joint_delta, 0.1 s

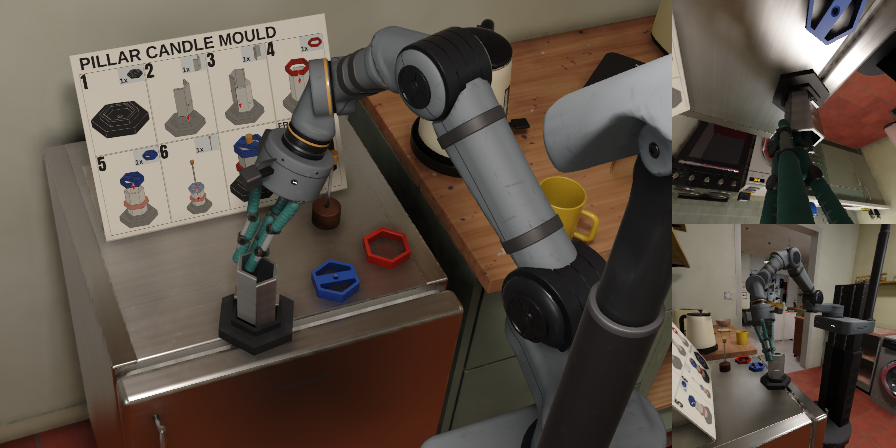R joints 10 -27 46 89 20 56 1, 597 218 115, -7 42 -91, -40 -84 -36, 10. Torso joints 820. Camera -417 566 1242, 64 -31 -70, -38 -92 6

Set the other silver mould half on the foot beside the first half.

R502497508506511486494490
